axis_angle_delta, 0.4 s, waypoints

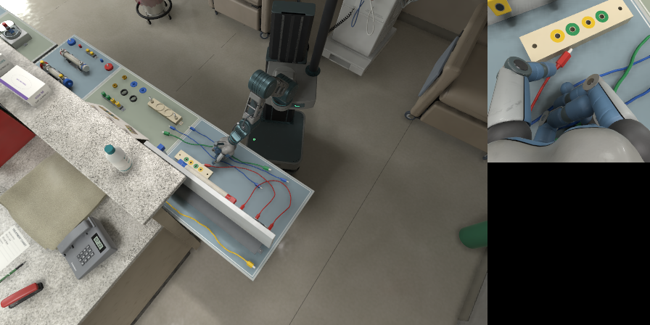R 533 -322 823, 31 -57 -76, -91 4 -40, 16, tips 0 -39 157, -17 0 125, 0 -4 145, 23 0 95. Base. Camera 1176 -28 2247, -40 -9 -91, -15 99 -3

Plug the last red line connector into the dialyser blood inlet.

position: 0.1 -1.1 0.0; rotation: -0.12 0.99 0.01 1.2; gripper: 0.1; thumb: 0.0 0.0 0.1; index: -0.4 0.0 -0.4; middle: 0.0 -0.4 -0.3; ring: 0.1 0.0 0.3
base: 0.0 0.0 0.0
